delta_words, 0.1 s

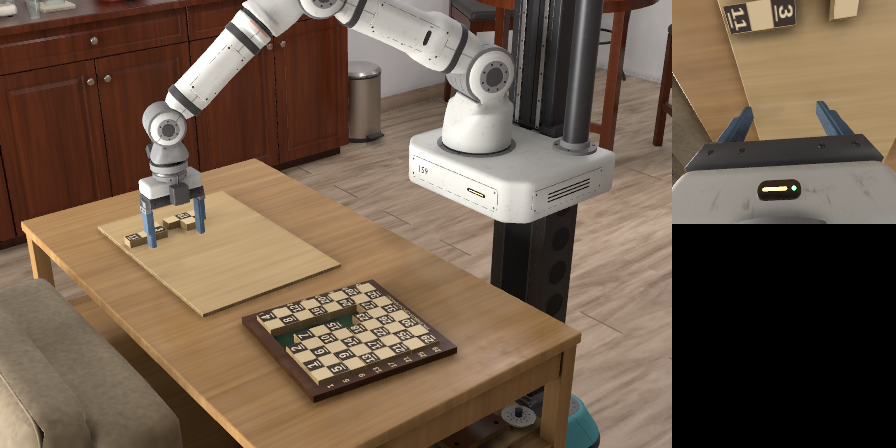R -321 772 1588, 1 100 0, 82 -1 57, 92. Base. Camera 835, -1 43 90, 100 2 0

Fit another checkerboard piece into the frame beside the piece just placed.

R left 44 down 5 away 46 ccw 1 B500500500
